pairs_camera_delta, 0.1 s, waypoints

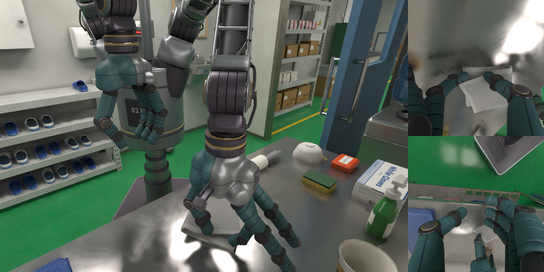R -208 -1 689, -1 91 41, 70 -29 65, 49, tips 0 -40 232, 37 38 234, 0 37 234, -37 37 234. L 42 236 578, -1 90 43, -89 -20 41, 41, tips 0 36 231, 37 -165 206, 0 -33 235, -37 -165 206. Camera 493, 1 -91 -42

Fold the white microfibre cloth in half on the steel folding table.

R: position x=+0 y=+0 z=-1 grip=+1 thumb thumb_x=+0 thumb_y=-1 thumb_z=+0 index index_x=+0 index_y=+0 index_z=+0 middle middle_x=+0 middle_y=+0 middle_z=+0 ring ring_x=+0 ring_y=+0 ring_z=+0 | L: position x=+0 y=+3 z=+1 rotation rx=-0.1 ry=+0.0 rz=+0.0 grip=-1 thumb thumb_x=+0 thumb_y=+0 thumb_z=+0 index index_x=+0 index_y=+0 index_z=+0 middle middle_x=+0 middle_y=+0 middle_z=+0 ring ring_x=+0 ring_y=+1 ring_z=+0
